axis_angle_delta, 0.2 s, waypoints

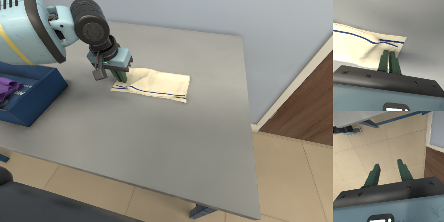R 466 -289 152, 1 0 -100, 100 -1 1, 46. L 597 267 20, 26 -1 -97, -1 100 -1, 6. Base. Head 14 52. Camera 232 18 366, 60 15 -79, 24 -97 0

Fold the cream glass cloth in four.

left position: -0.5 0.1 -0.1; rotation: -0.12 0.87 -0.47 0.1; gripper: 0.8
base: 0.0 0.0 0.0
